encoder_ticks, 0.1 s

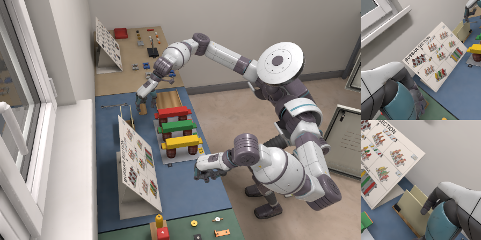R joints 147 40 -94 93 81 -64 38, 877 -104 170, 5 2 -100, 94 33 5, 39, tips 21 17 153, 22 98 155, 9 55 93. L joints 140 72 -63 84 97 -92 -9, 716 549 305, 0 0 -100, -91 42 0, 0, tips 30 -55 100, 26 -59 154, 8 -55 93. Torso joints 248. Base. Camera 988 1242 1262, -17 -73 -66, -98 21 2
3720,2507,974,3107,2975,1316,2480,39,21,17,153,22,98,155,9,55,93,3645,2868,1327,3002,3152,996,1941,0,30,-55,100,26,-59,154,8,-55,93,248,0,0,2048

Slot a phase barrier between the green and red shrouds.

3733,2474,946,3081,2918,1290,2594,38,22,17,153,22,99,154,9,55,93,3644,2868,1327,3002,3153,997,1941,0,30,-55,100,26,-59,154,8,-55,93,249,0,0,2048
